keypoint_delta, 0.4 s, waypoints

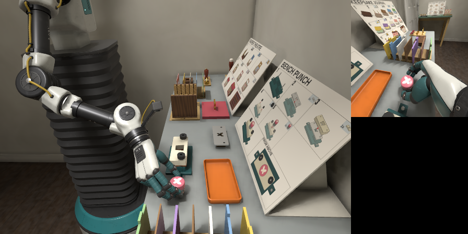R -28 419 417, 64 77 -6, -9 0 -100, 49, tips 15 15 124, 24 79 125, 6 79 125, -10 40 61, -22 40 55. Base. Camera 460, -3 47 88, 100 7 0

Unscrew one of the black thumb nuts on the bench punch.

R508447512490508486486509506t500505500i500495500m500495500r500500505l500500504 B500500500
